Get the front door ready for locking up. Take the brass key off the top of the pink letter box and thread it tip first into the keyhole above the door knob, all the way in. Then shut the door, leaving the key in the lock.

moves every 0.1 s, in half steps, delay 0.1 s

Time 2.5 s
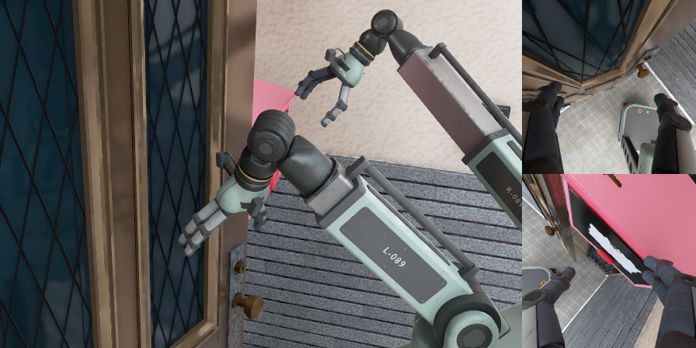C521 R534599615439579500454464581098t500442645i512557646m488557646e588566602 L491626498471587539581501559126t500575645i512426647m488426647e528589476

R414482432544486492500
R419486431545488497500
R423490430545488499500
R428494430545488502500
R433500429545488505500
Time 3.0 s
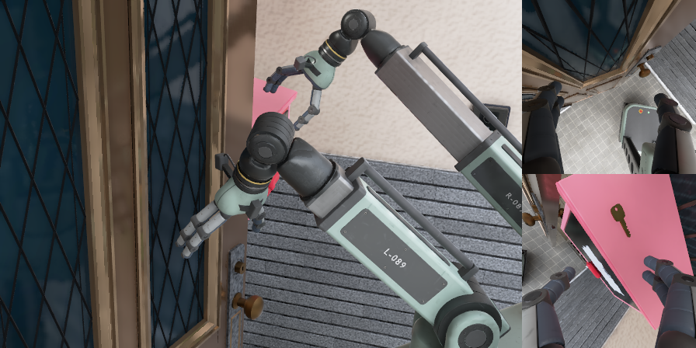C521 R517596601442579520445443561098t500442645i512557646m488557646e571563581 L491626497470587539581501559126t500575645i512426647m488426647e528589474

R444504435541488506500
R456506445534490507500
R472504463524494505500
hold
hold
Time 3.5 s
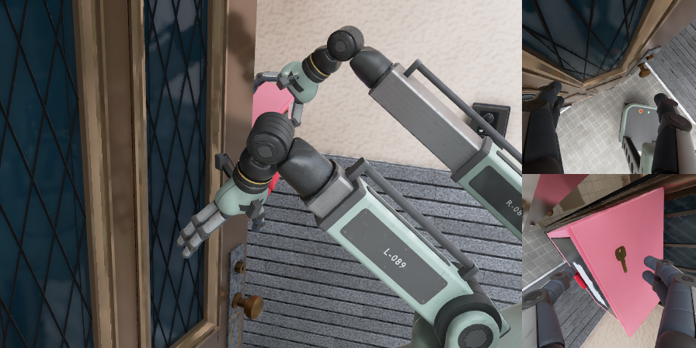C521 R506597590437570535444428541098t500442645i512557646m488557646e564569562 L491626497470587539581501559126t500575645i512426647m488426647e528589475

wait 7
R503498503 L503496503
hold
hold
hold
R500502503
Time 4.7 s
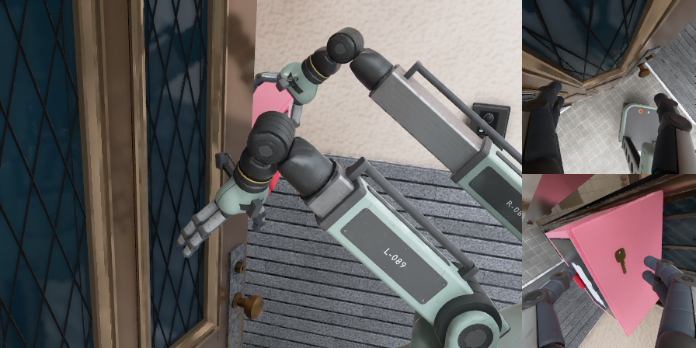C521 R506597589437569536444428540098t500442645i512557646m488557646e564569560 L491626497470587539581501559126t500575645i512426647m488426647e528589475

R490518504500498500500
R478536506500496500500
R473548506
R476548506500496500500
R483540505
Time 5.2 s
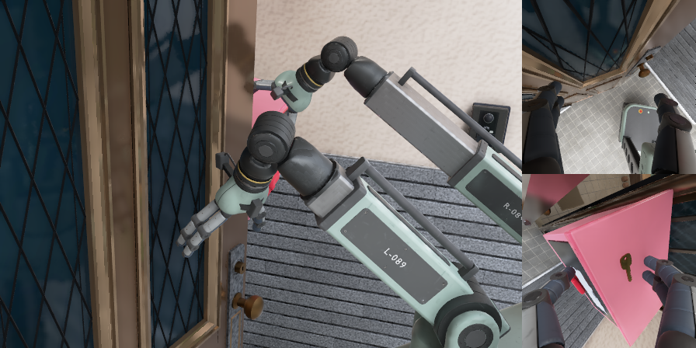C521 R503603590436569535443428539098t500442645i512557646m488557646e562573561 L491626497470587539581501559126t500575645i512426647m488426647e528589475

R493530504
R503518503500496500500
R513510502501492499500
R520504504504482499500
R524504505506474497500
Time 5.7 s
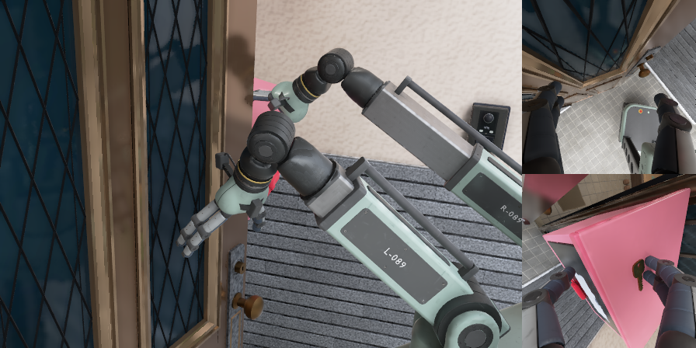C521 R502608590435569533442428537099t500442645i512558646m488558646e561579562 L491626497470587539581501559126t500575645i512426647m488426647e528589475

R528504510506464497500
R532504514507458499500i500498501m500498501
R533504519509454498500
R534504520509454498500i500497501m500497501
R531504523509454498500
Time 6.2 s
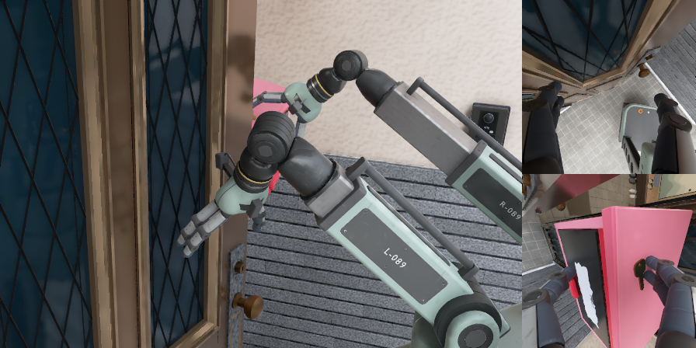C521 R508609592429568518433427516099t500442645i512559647m488559647e569580570 L491626497470587539581501559126t500575645i512426647m488426647e528589475

R530504524509454498500i500496500
R528504526509454498500m500497500
R527504527510454496500
R524504530510454496500m500497500
R524502532509454495500m500497500
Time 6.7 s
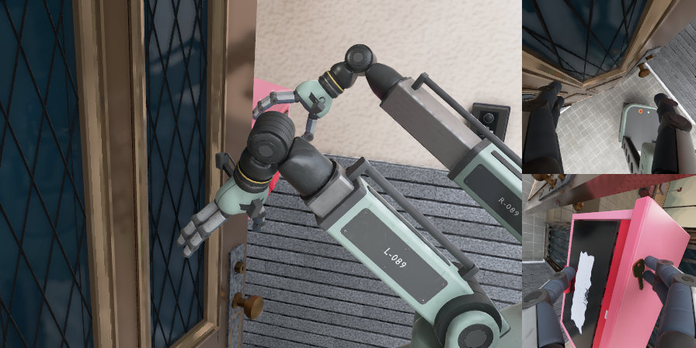C521 R513610596427569501431428491098t500442645i512557646m488557647e575580583 L491626497470587539581501559126t500575645i512426647m488426647e528589475

R521502535507454496500i500497501
R520502534507456496500
R513502523506468497500
R506500513
R501498504i500496500
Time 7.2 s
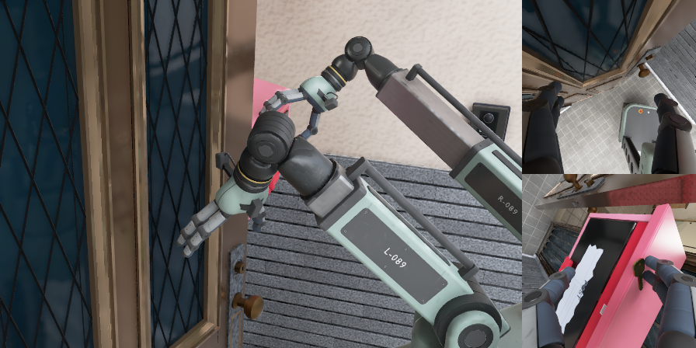C521 R517610602432571482437431465098t500442645i512558647m488557646e576579598 L491626497470587539581501559126t500575645i512426647m488426647e528589475

R496494498
R495484494m500497501
R495472491
R498470491i500499500m500500501
R500474494i500502500m500502500 L500498500
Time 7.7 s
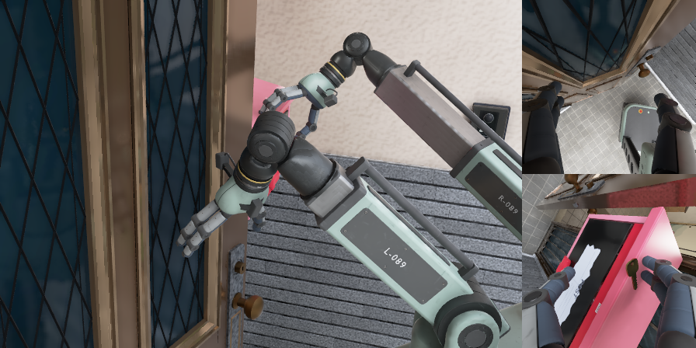C521 R517608601432571481437431464095t500442645i512554647m488555647e575577598 L491626497470587539581501559126t500575645i512426647m488426647e528589475

R502484496
hold
hold
R501498501i500501500
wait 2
R500498500497506506500t500513500i500488500m500489500
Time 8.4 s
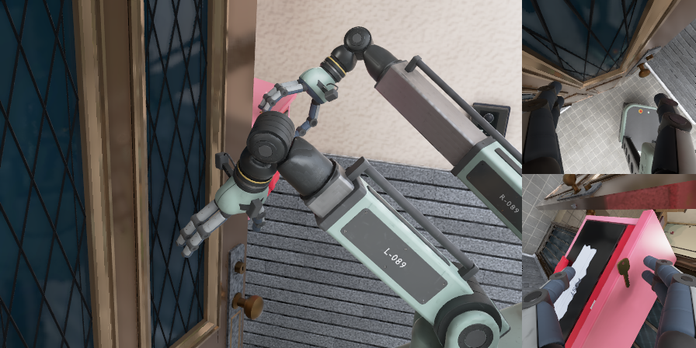C521 R517605600432571482437431464097t500442645i512556647m488556647e575574597 L491626497470587539581501559126t500575645i512426647m488426647e528589475

R500496497495512512500
R499494493491520519500i500489500m500489500
R499494490489524526500t500505500i500488500m500489500
R499494490486528529500t500503500i500488500m500489500
R501494489487528531500t500504500i500488500m500489500
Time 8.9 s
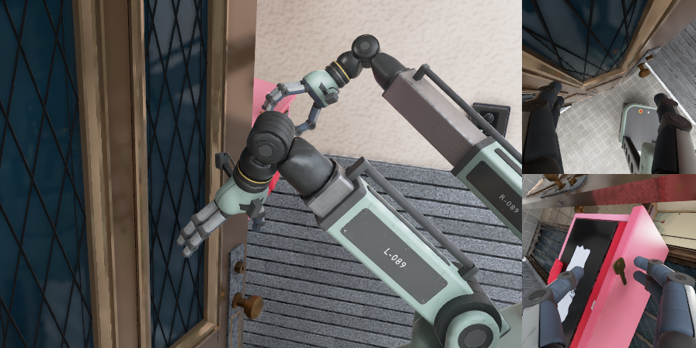C521 R516604599425564485441424473071t500455646i512543647m488544647e579578594 L491626497470587539581501559126t500575645i512426647m488426647e528589475

R500494492487526528500t500507500i500488500m500488500
R499496493490520522500t500511500i500488500m500488500
R493496495t500512500i500487500m500487500
R489498497497506506500t500512500i500494500m500494500
R489498499t500512500i500495500m500494500
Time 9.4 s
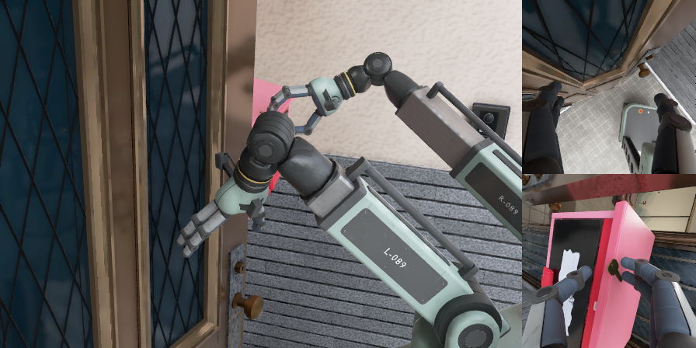C521 R515603597413549494452413488039t500468646i512523647m488524647e585586587 L491626497470587539581501559126t500575645i512426647m488426647e528589475

R492498500t500503499i500497499m500496499
Rt500510497i500489497m500488497
Rt500503499i500497499m500497499
Rt500512497i500493498m500492498
Rt500501501i500504501m500504501
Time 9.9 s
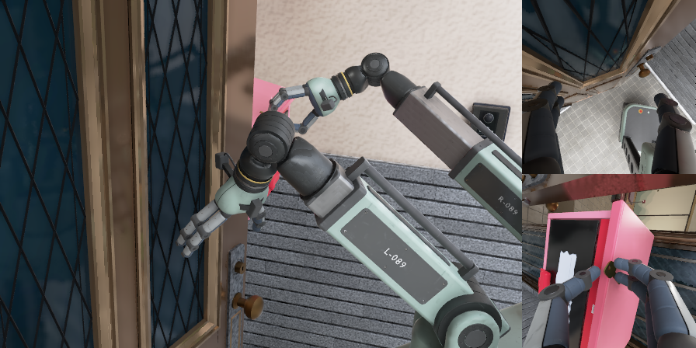C521 R514603597413548495452413489019t500479644i512515645m488516645e584586586 L491626497470587539581501559126t500575645i512426647m488426647e528589475

Rt500502500i500499500m500498500
Rt500496502i500505501m500505501
Ri500503501m500503501
hold
hold
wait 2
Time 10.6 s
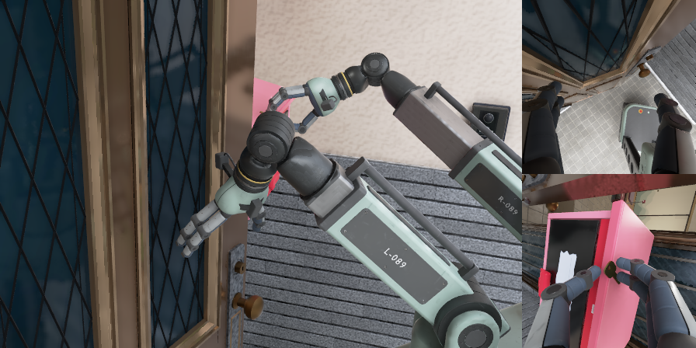C521 R514603597413549495452413489022t500480645i512518646m488518647e584586586 L491626497470587539581501559126t500575645i512426647m488426647e528589475

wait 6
Rt500504500i500496500m500495500
hold
Rt500504500i500496500m500495500
Rt500504500i500496500m500495500
Rt500504500i500496500m500495500
Rt500504500i500496500m500495500
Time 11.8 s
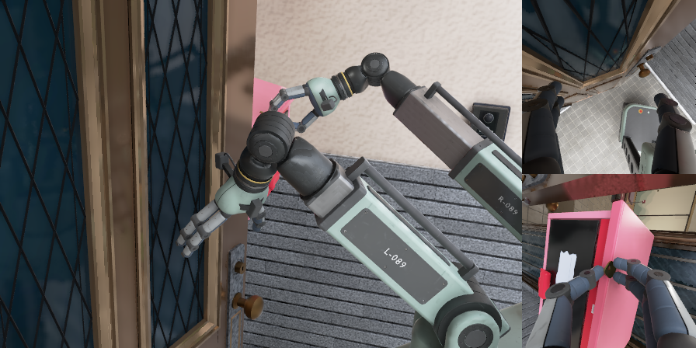C521 R514603597413549495452413489011t500485645i512513646m488512647e584586587 L491626497470587539581501559126t500575645i512426647m488426647e528589475

Rt500504500i500495500m500494500
Rt500499500i500495500m500500499
Ri500495500m500500499
Rt500507497i500497498m500493497
Rt500516493i500490495m500486495
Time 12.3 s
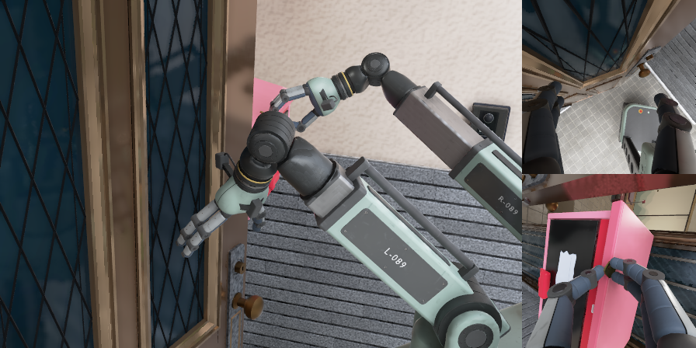C521 R514603597413548495452413489007t500486646i512510647m488511647e584586586 L491626497470587539581501559126t500575645i512426647m488426647e528589475

Rt500514495m500488496
Rm500487495
Ri500491496m500485494
Rt500510495i500490496m500484493
Rt500511494i500489495m500483492
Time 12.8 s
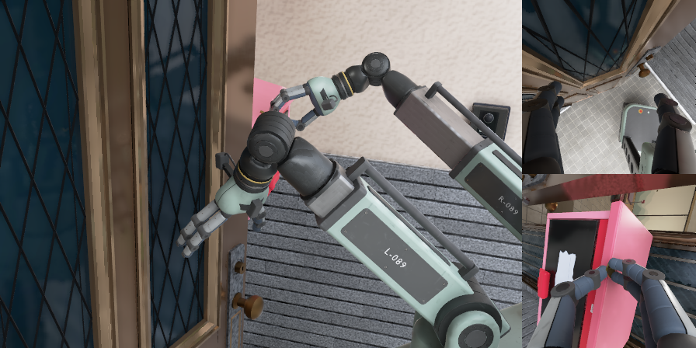C521 R514602597412548495453413489000t500491644i512508646m488510647e584586586 L491626497470587539581501559126t500575645i512426647m488426647e528589475

hold
Rt500513494i500489495m500482492
R500502503
R507494502t500514493i500488494m500481491
R514484498
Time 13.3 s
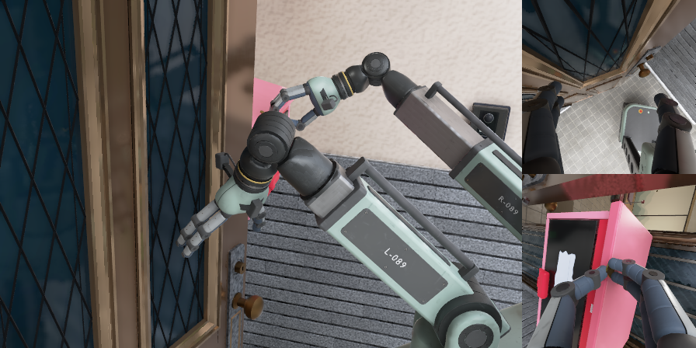C521 R514602597412548495453413488000t500492644i512507646m488510647e584586586 L491626497470587539581501559126t500575645i512426647m488426647e528589475

R526472493501500499500t500515492i500488494m500480490
R538466482503498497500t500516491i500488495m500479490
R550482454515492492500
R557510429526486487500t500517491i500485493
R545548413532480482500i500483491
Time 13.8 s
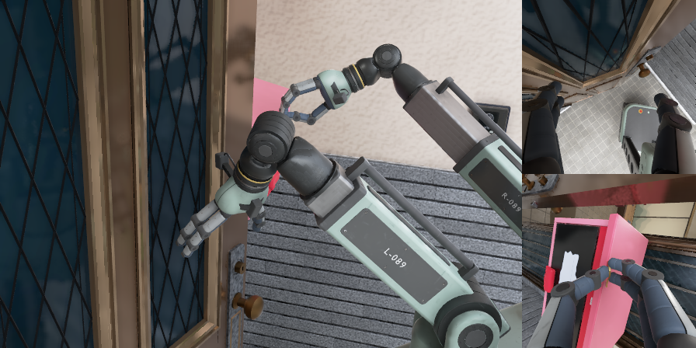C521 R520598592414550495451414484000t500493643i512507646m488505646e589581584 L491626497470587539581501559126t500575645i512426647m488426647e528589475

R524580413534478478500
R503602419534476475500t500518490i500482491m500481489
R488612424531476475500
R481618428531476475500t500520489i500481490m500480488
R478618431530476476500
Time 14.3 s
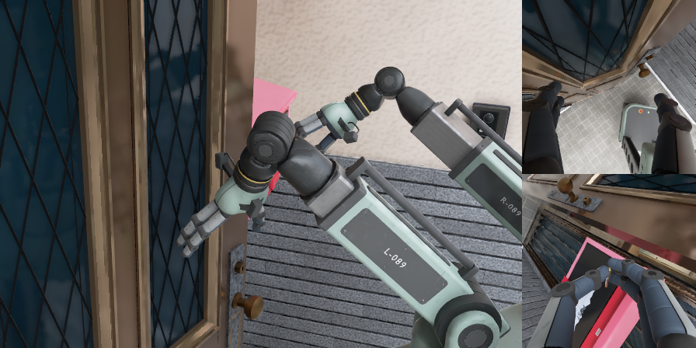C521 R524616575424564496443430456000t500493643i512507646m488505646e589589568 L491626497470587539581501559126t500575645i512426647m488426647e528589475

R479618430530474476500
R481618428530474476500
R485618427531474475500
R487618426531474475500
R491616425532472476500
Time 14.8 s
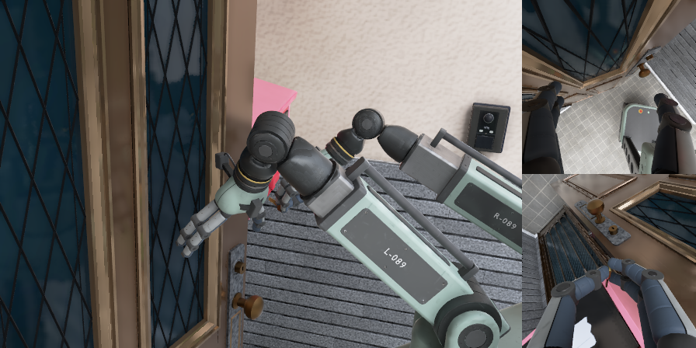C521 R520642560436577499443452433000t500493643i512507646m488505646e581603554 L491626497470587539581501559126t500575645i512426647m488426647e528589475

R493614423532472476500t500517491i500483491m500481489
R493614423534472475500t500515492i500485492m500483490
R490612426532474476500t500513494i500486493m500483491
R489598437527478479500
R491576451521484484500
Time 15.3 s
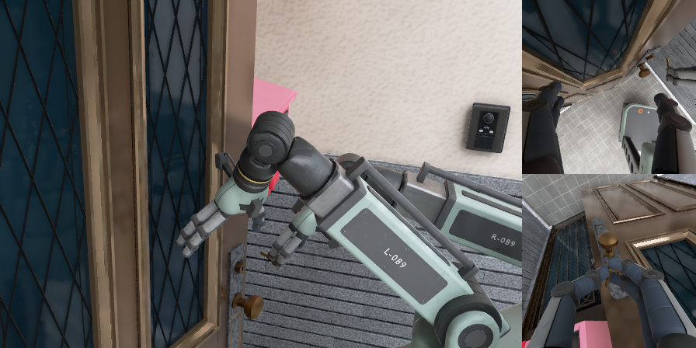C521 R518666544450586507452480415000t500493643i512507646m488505646e573618538 L491626497470587539581501559126t500575645i512426647m488426647e528589475

R494546470512490489500t500514493
R498522486t500513494i500487494m500485492
hold
hold
R501498501500500500500
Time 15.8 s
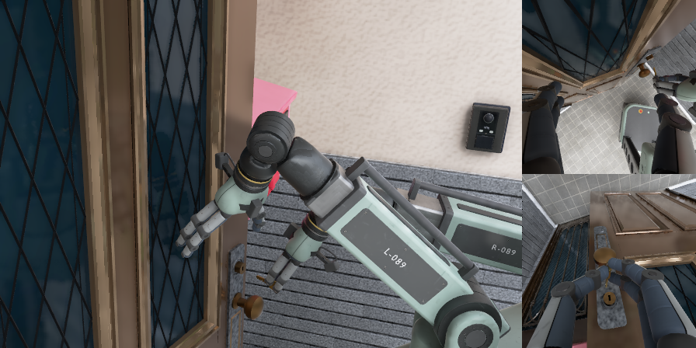C521 R517674539455589511456489411000t500493643i512507646m488505646e569625530 L491626497470587539581501559126t500575645i512426647m488426647e528589475

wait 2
R490488507500492492500
R480478510501484486500
R472476514499484487500
R474480513
R480488513500496497500
R484494512t500512494m500484491
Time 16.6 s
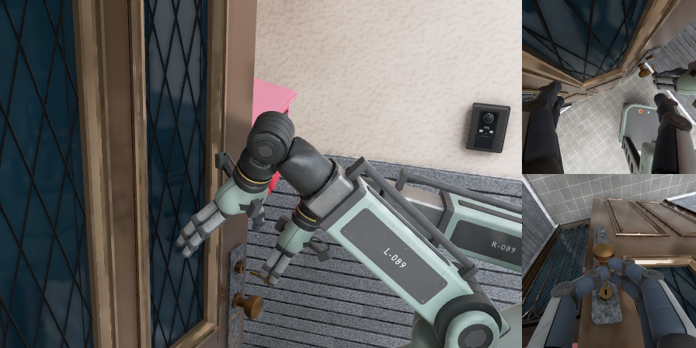C521 R513671541460591508462492408000t500493643i512507646m488505646e562621533 L491626497470587539581501559126t500575645i512426647m488426647e528589475

R487498509
R491498508
R494498505
hold
hold
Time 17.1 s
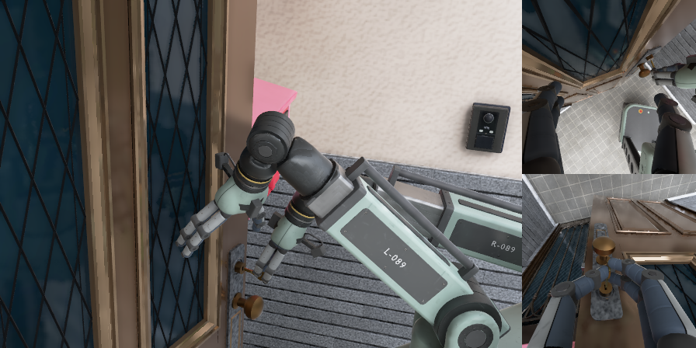C521 R510671542460591508463492407000t500493643i512507646m488505646e559620534 L491626497470587539581501559126t500575645i512426647m488426647e528589475

hold
R500500503
R496500504
R494500505
R493498507
R493498507
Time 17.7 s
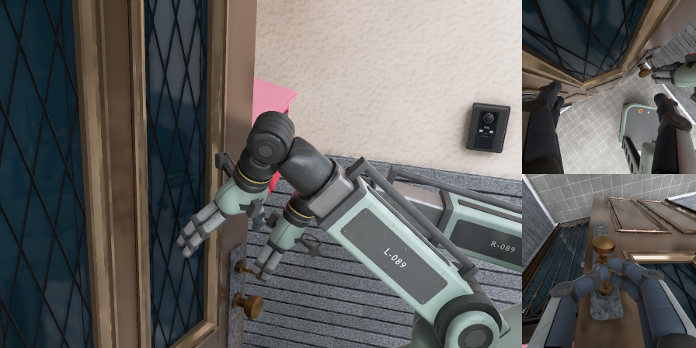C521 R509671543460591508463492407000t500493643i512507646m488505646e558621535 L491626497470587539581501559126t500575645i512426647m488426647e528589475

R493498507
R493498507
R490498507
R487498509
R485500511
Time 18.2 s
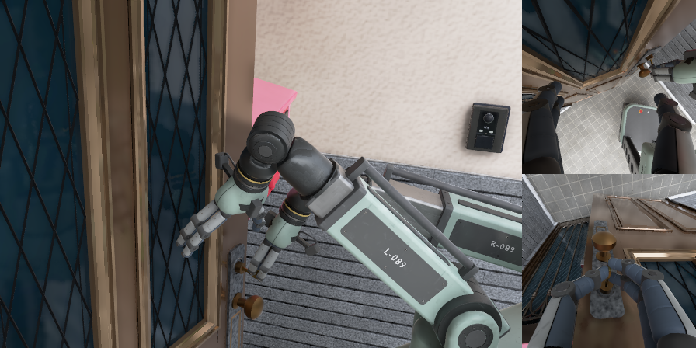C521 R507671544460591508463492407000t500493643i512507646m488505646e556620536 L491626497470587539581501559126t500575645i512426647m488426647e528589475

R484500512
R485498511
R487498509
R491498508
hold
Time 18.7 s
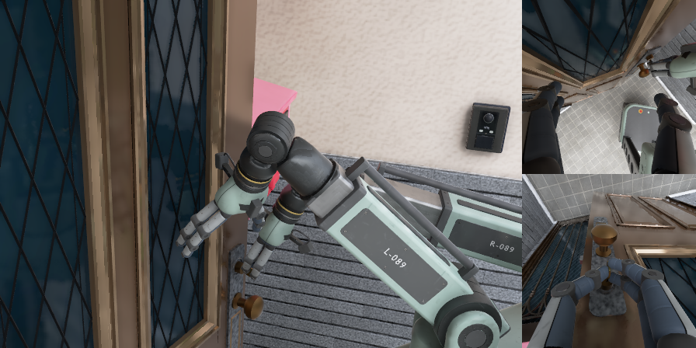C521 R504671546460591508463492407000t500493643i512507646m488505646e553620537 L491626497470587539581501559126t500575645i512426647m488426647e528589475

hold
Rt500511495i500486493m500483490
hold
hold
Rt500506498i500493497m500491496
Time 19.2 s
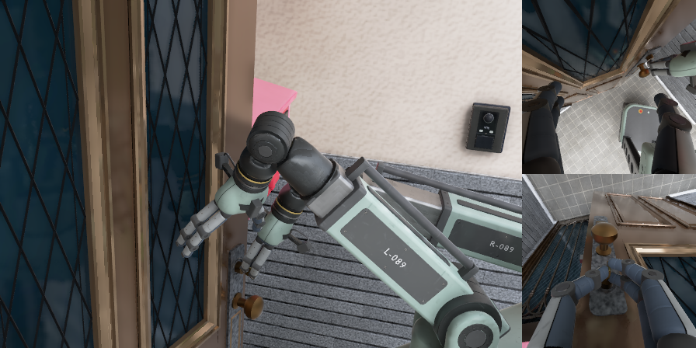C521 R504671546460591508463492407000t500492644i512507646m488505645e552620538 L491626497470587539581501559126t500575645i512426647m488426647e528589475

Rt500501500i500499500m500500501
Rt500498500i500502500m500502500
Rt500496500i500504500m500504500
Rt500493500i500507499m500508499
Rt500492501i500507500m500509500
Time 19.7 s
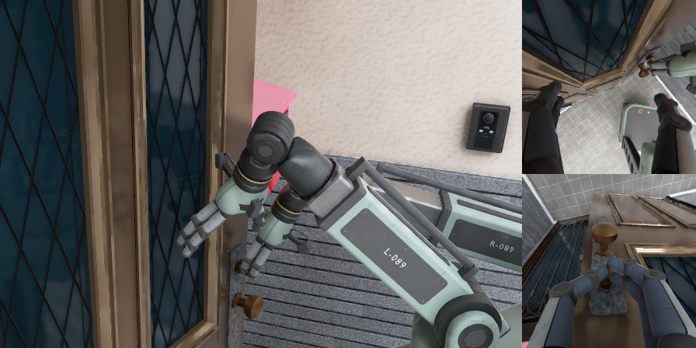C521 R504671546460591508463492407003t500489644i512510646m488508646e552620538 L491626497470587539581501559126t500575645i512426647m488426647e528589475

Rt500496501
Rt500498501m500503501
hold
hold
R516502491501504499500
R528506480503508497500
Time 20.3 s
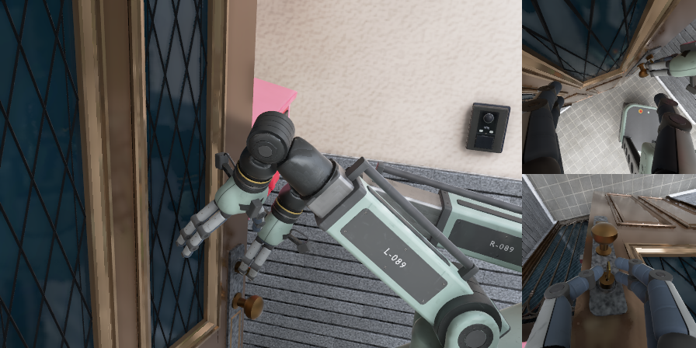C521 R504671546460591508463492408016t500483645i512516646m488516647e552620538 L491626497470587539581501559126t500575645i512426647m488426647e528589475

R527506467506514497500
R515504463510520496500
R502502469510520496500
R491500478510518496500
R488498492
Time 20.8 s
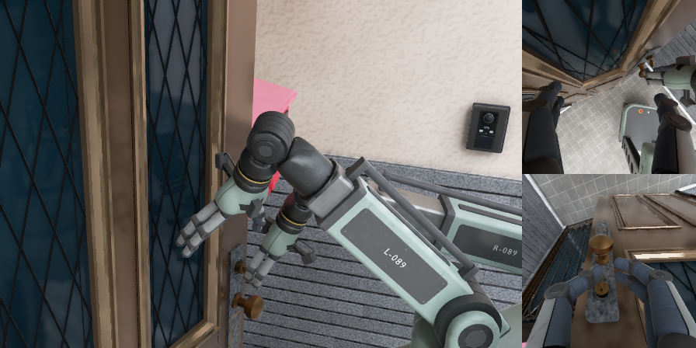C521 R507672540464592517453498412016t500483645i512516646m488516647e554621529 L491626497470587539581501559126t500575645i512426647m488426647e528589475

R484498503
R485498508500500500500
R485500511500498500500
R482498513500496503500
R475498520503494506500
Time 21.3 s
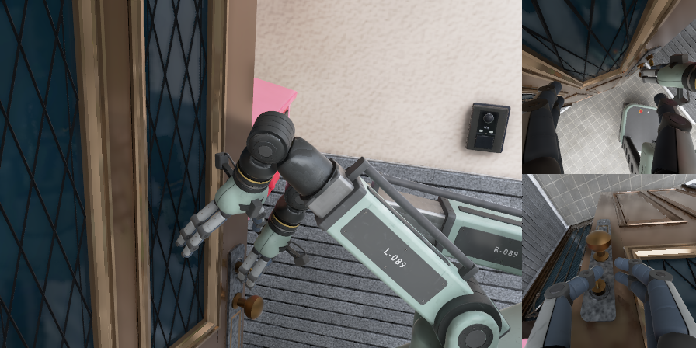C521 R504672540465592520450500413016t500483645i512516646m488516647e550621527 L491626497470587539581501559126t500575645i512426647m488426647e528589475

R463498528505492509500
R449498536505490512500
R436500542506488513500
R428500546506486516500
R425500546508484517500t500499500
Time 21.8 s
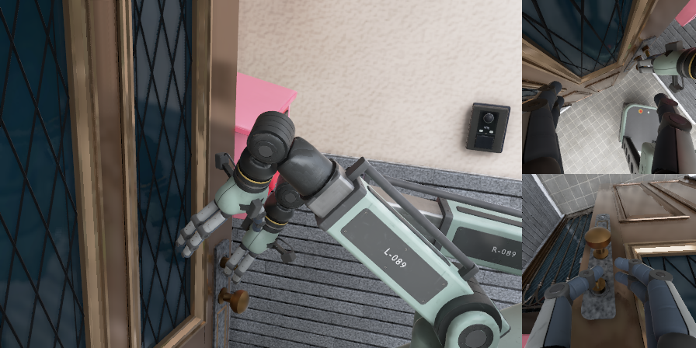C521 R495672546458589520456500410016t500483645i512516646m488516647e546622531 L491626497470587539581501559126t500575645i512426647m488426647e528589475

R426498543508486517500
R430498539506486516500
R435500535506488513500
R442500531506488513500
R446500527505490512500
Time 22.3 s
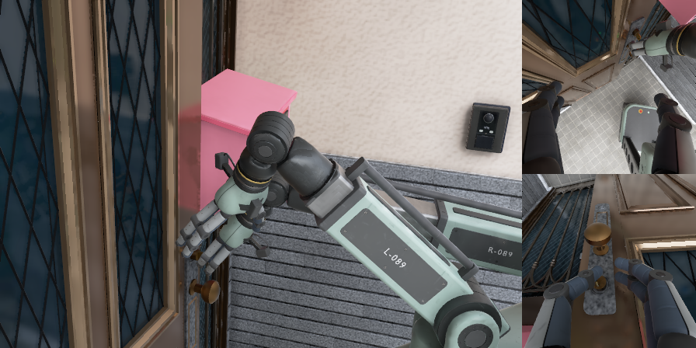C521 R479672554447582520465500406016t500482645i512516646m488516647e537625538 L491626497470587539581501559126t500575645i512426647m488426647e528589475

R451498523504490513500t500501500
R455498522502492511500
R461498519502492509500
R464500517503494506500
R470500514501494504500
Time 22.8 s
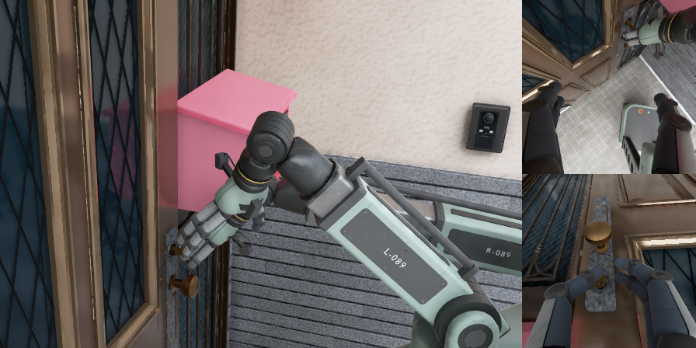C521 R469672558440578518471500404016t500483645i512516646m488516647e531628543 L491626497470587539581501559126t500575645i512426647m488426647e528589475

R474500510
R478498509499496501500
R481498509500496500500
R483498508500496500500
R483498508
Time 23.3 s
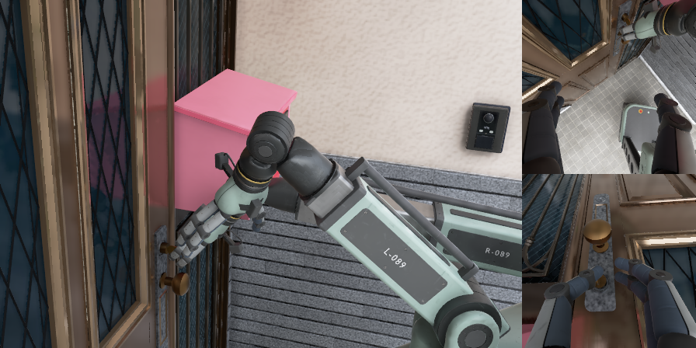C521 R464673560439577517474500403015t500484645i512516646m488516647e527628546 L491626497470587539581501559126t500575645i512426647m488426647e528589475

R485498508
R488498508500498500500t500499501
R488498505t500498501
R488498505t500497502
Rt500496502
hold
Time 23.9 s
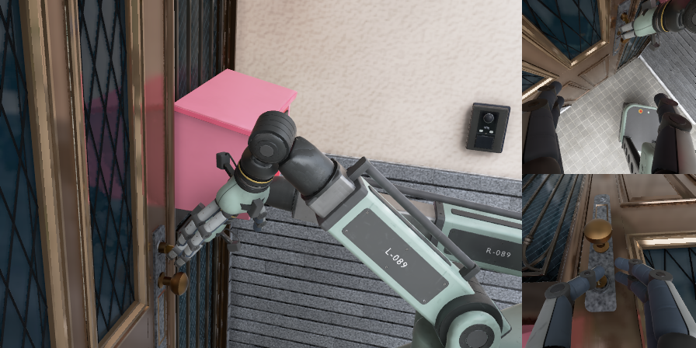C521 R463672561439578516475500403013t500485644i512516646m488516647e525628547 L491626497470587539581501559126t500575645i512426647m488426647e528589475

Rt500495502
hold
Rt500494502
hold
Rt500494503
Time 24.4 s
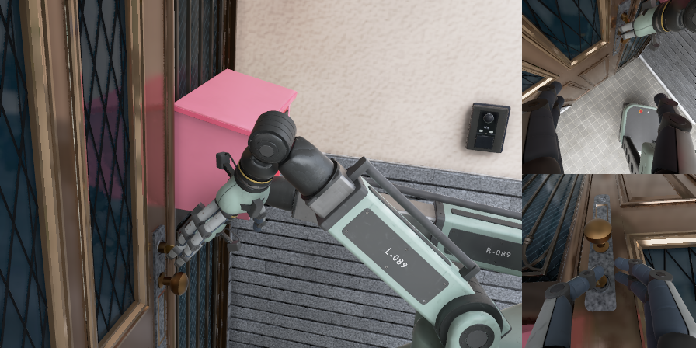C521 R463672561439578516475500403014t500484645i512516646m488516647e525628547 L491626497470587539581501559126t500575645i512426647m488426647e528589475

R496500504
R506500500
R529496496
R556490487
R582480480t500501499
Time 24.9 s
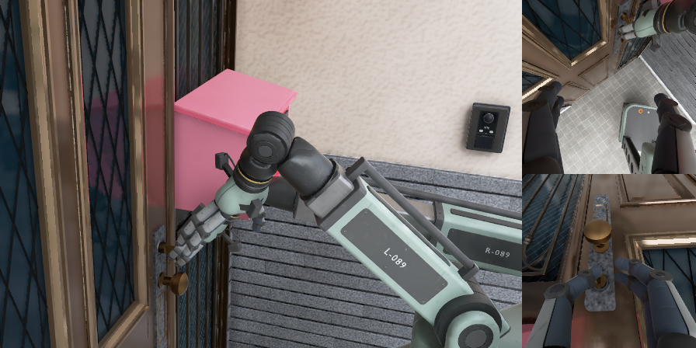C521 R464672560439577516475500403019t500480647i512516646m488516647e526628546 L490626497470587539581501559126t500575645i512426647m488426647e527589475

R596474475t500503498
R603472474t500504498 L501498501
R603470474
R593474478
R576478483
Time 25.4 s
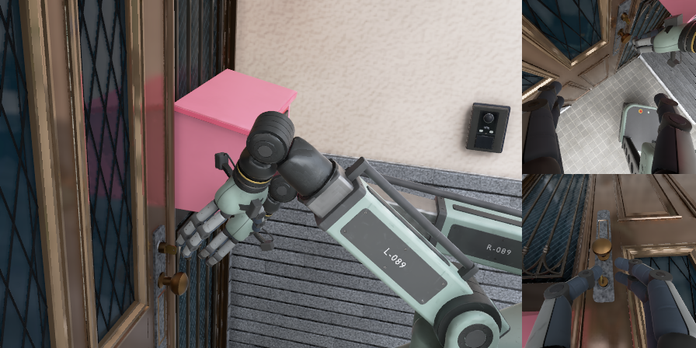C521 R483668555438577516475500403016t500482646i512516646m488516647e545625542 L491626497471587539581501559126t500575645i512426647m488426647e527589475

R552484488
hold
hold
hold
hold
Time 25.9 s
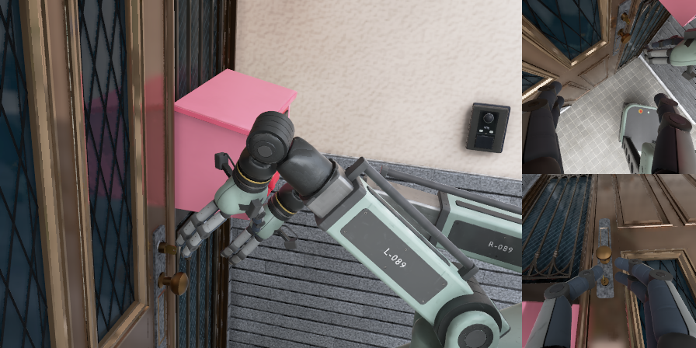C521 R493665553438577516475500403016t500483645i512516646m488516647e555623539 L490626497470587539581501559126t500575645i512426647m488426647e527589475

L503498503
hold
hold
L501498501
hold
